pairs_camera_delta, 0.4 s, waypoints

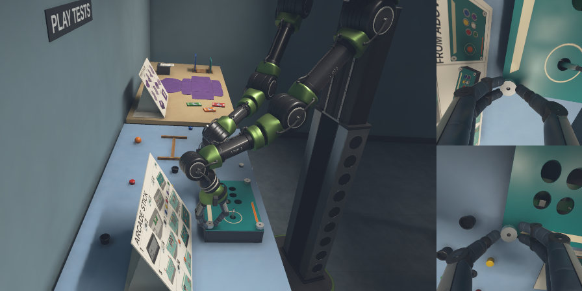R -49 130 1352, -7 89 45, 35 45 -82, 30, tips 0 -24 145, 12 23 146, -12 23 147. L -26 257 1113, -10 88 47, 98 0 20, 19, tips 0 19 145, 12 -17 147, -12 -17 146. Base. Camera 820, 8 -88 -46

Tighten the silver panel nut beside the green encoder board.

R: position x=-1 y=+0 z=+0 rotation rx=+5.1 ry=-57.3 rz=-29.2 grip=+1 thumb thumb_x=+0 thumb_y=-1 thumb_z=+1 index index_x=+0 index_y=+0 index_z=+0 middle middle_x=+0 middle_y=+0 middle_z=+0 | L: position x=-1 y=+0 z=-1 rotation rx=-6.3 ry=+54.8 rz=+28.2 grip=-15 thumb thumb_x=+0 thumb_y=-11 thumb_z=-4 index index_x=+0 index_y=+7 index_z=-2 middle middle_x=+0 middle_y=+7 middle_z=-2 | base forward=+0 left=+0 turn_left=+0.0
